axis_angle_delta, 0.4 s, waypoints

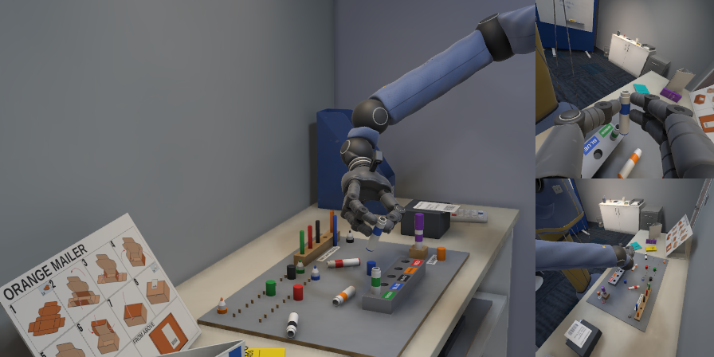R 620 -222 183, -21 90 -38, 93 31 22, 13, tips 0 -18 175, 15 17 178, -15 18 177. Base. Camera 587 1160 603, 18 -96 -23, -98 -18 -3

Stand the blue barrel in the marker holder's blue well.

position: -0.7 -4.2 -5.4; rotation: 0.62 0.78 -0.08 23.6; gripper: 0.0; thumb: 0.0 0.5 -0.2; index: 0.0 -0.4 -0.1; middle: 0.0 -0.3 -0.1
base: 0.0 0.1 0.0
